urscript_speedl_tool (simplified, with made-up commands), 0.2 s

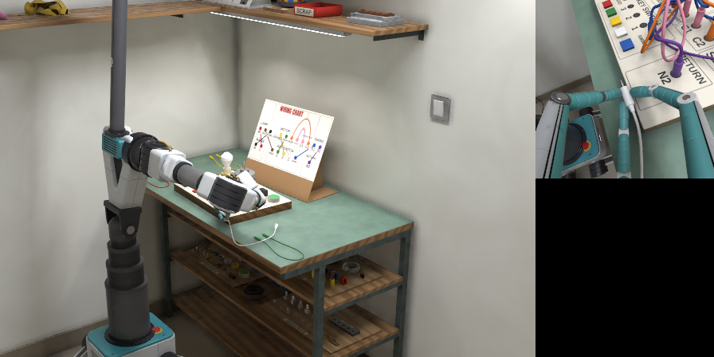R -185 1073 2587, -33 65 68, 84 53 -9, 12, tips 0 -11 199, 13 7 199, -11 4 198. Base. Camera 1935, 0 34 94, 100 0 0

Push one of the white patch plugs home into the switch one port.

speedl(in_tool([0.000, 0.010, -0.001, 0.43, 0.30, -0.02]), a=5)
rq_move(242)
set_thumb([0.000, 0.000, 0.000])
set_index([0.003, 0.002, 0.005])
set_middle([0.004, 0.005, 0.001])
set_base([0.000, 0.000, 0.00])
